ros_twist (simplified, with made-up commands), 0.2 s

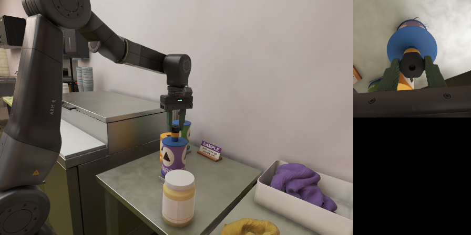R 527 -143 216, 0 0 -100, -82 58 0, 37. Base. Camera -89 -456 438, 86 43 -26, 46 -89 4

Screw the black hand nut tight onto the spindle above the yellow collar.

twist: {linear: {x: 0.000, y: 0.000, z: 0.000}, angular: {x: 0.00, y: 0.00, z: -2.00}}
gripper: {position: 0.023}
cmd_vel: {linear: {x: 0.000, y: 0.000}, angular: {z: 0.00}}
